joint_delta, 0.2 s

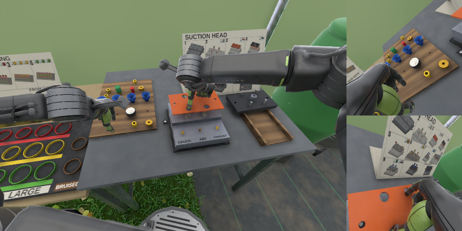R joints 105 8 -106 90 -112 86 -71, 530 3 114, 1 1 -100, 91 -42 0, 47, tips 15 5 125, 15 88 126, 6 45 63, -10 43 56, -22 42 50. L joints 99 77 -98 145 54 -87 88, 366 285 108, 0 0 -100, -94 -34 0, 23, tips 15 -20 124, 15 -73 125, 6 -44 74, -10 -40 66, -21 -39 60. Torso joints 362. Base. Head 10 49. Camera 99 16 508, 65 12 -75, 18 -98 0

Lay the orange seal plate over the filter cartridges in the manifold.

R495500497500496497503485t501519499i501480499m500500500r500500500l501499501 Lt500500500i500500500m500500500r500500499l500500499 B500500500
